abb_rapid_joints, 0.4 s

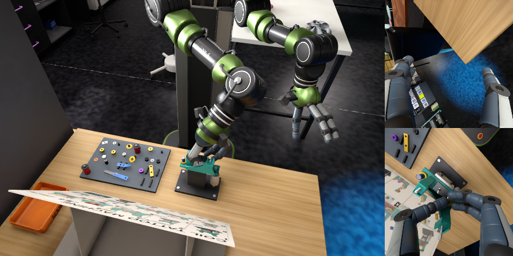R joints -46 33 51 -44 -89 -86, 538 124 979, 3 -8 -100, -69 72 -8, 1, tips 0 -9 129, 12 7 130, -12 11 131. L joints 29 -16 118 0 -97 0, 413 404 1008, 61 33 -72, -63 -34 -69, 126, tips 0 75 145, 12 -74 147, -12 -74 147. Torso joints 816. Base. Camera 952 165 1533, -68 -13 -72, -20 98 1
T_ROB_R: MoveAbsJ [-45.9,33.4,51.3,-44.5,-89.3,-85.8], vmax, fine, tool0;
T_ROB_R: g_MoveTo 1.4;
T_ROB_R: Set_thumb [0.0,-9.4,128.7];
T_ROB_R: Set_index [11.5,6.7,129.6];
T_ROB_R: Set_middle [-11.5,11.3,131.3];
T_ROB_L: MoveAbsJ [28.8,-16.4,117.9,-0.1,-97.4,-0.2], vmax, fine, tool0;
T_ROB_L: g_MoveTo 126.1;
T_ROB_L: Set_thumb [0.0,75.2,145.4];
T_ROB_L: Set_index [11.5,-74.0,146.5];
T_ROB_L: Set_middle [-11.5,-74.0,146.5];
Set_torso [815.9];
Set_base [0.0,0.0,0.0];

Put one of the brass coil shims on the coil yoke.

T_ROB_R: MoveAbsJ [-45.6,33.3,50.7,-44.6,-88.4,-85.9], vmax, fine, tool0;
T_ROB_R: g_MoveTo 0.4;
T_ROB_R: Set_thumb [0.0,-7.1,127.4];
T_ROB_R: Set_index [11.5,7.4,129.7];
T_ROB_R: Set_middle [-11.5,7.9,129.7];
T_ROB_L: Set_index [11.5,-74.1,146.5];
T_ROB_L: Set_middle [-11.5,-74.1,146.5];
